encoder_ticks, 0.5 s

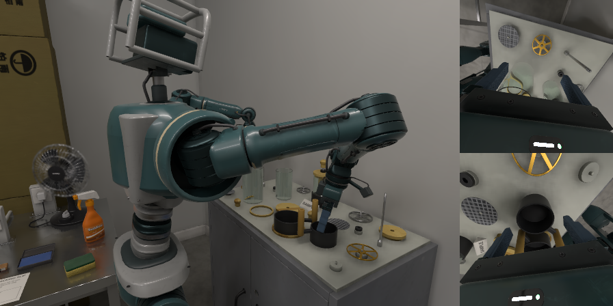R joints 107 35 -126 95 -64 61 102, 462 -162 88, -12 17 -98, -84 -55 1, 104. L joints 116 52 -124 94 -75 77 -54, 487 307 167, 0 0 -100, 100 0 0, 107. Torso joints 483. Base. Camera -146 -695 487, 46 86 -23, 88 -48 -2
3264,2452,610,3124,1320,2738,3210,104,3370,2639,640,3121,1195,2921,1431,107,483,0,0,2048

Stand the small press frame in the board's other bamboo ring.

3228,2447,603,3114,1302,2702,3205,92,3370,2640,640,3122,1195,2921,1431,107,483,0,0,2048
